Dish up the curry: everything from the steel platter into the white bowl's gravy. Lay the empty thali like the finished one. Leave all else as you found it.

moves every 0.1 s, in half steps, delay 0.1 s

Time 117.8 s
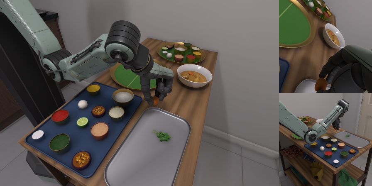C541 R520592351511598486574501567025t519533649i531578650m509576650r487550571e430577372

R568496576502536498500
R568500576500536498500
R568500576500534498500
R568498578500534498500
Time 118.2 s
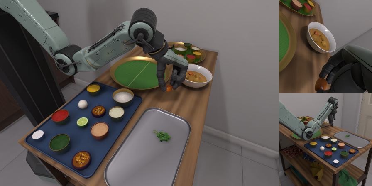C541 R535591368507599484590501545025t519533649i531578650m509576650r487551569e436577383

R566500577500536498500
R566502577500536498500
R568502576500534498500
R568500576498534498500
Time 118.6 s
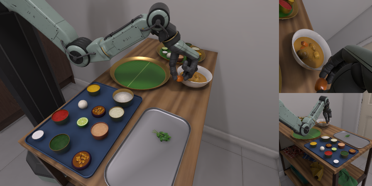C541 R550591385503599484598501519025t519533649i531578650m509576650r487551569e443573395

R568500576498536498500
R568500576500534498500
R565502575500528498500
R560504567500520498500
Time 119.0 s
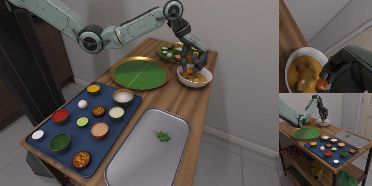C541 R565591402498599483600501493025t519533649i531578650m509576650r487551569e453564407

R546508551500512498500
R530508535
R514506516
hold
